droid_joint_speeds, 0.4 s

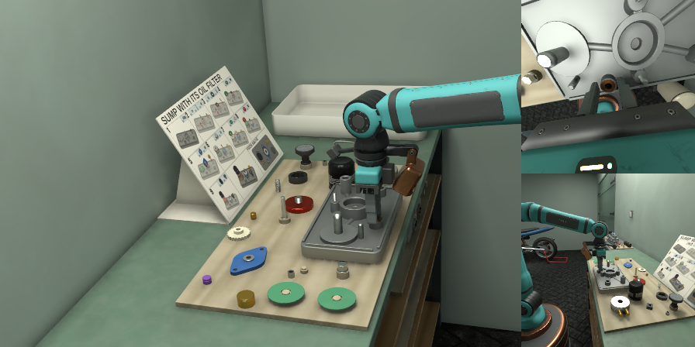R joints 22 -8 111 0 78 163, 527 -190 73, -1 1 -100, -10 -100 0, 33. Camera 385 1150 788, 25 -88 -41, -97 -23 -10

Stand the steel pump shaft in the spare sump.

[-0.01, 0.12, -0.26, 0.00, 0.14, 0.01, 0.70]
